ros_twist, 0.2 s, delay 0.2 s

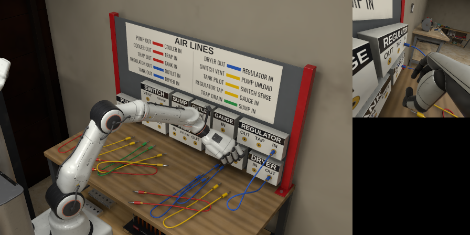R 754 -313 157, 43 -12 -90, -6 -99 11, 17, tips 24 39 155, 24 94 156, 9 62 105, -14 57 93, -30 56 84. Base. Camera -509 -989 1251, 66 53 -53, 62 -78 0

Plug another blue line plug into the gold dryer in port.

twist: {linear: {x: -0.019, y: 0.178, z: -0.130}, angular: {x: 0.13, y: -0.01, z: -0.02}}
gripper: {position: 0.017}
thumb: {thumb_x: 0.000, thumb_y: 0.000, thumb_z: 0.000}
index: {index_x: 0.000, index_y: 0.000, index_z: 0.000}
middle: {middle_x: 0.000, middle_y: 0.000, middle_z: 0.000}
ring: {ring_x: 0.000, ring_y: 0.000, ring_z: 0.000}
little: {little_x: 0.000, little_y: 0.000, little_z: 0.000}
cmd_vel: {linear: {x: 0.000, y: 0.000}, angular: {z: 0.00}}
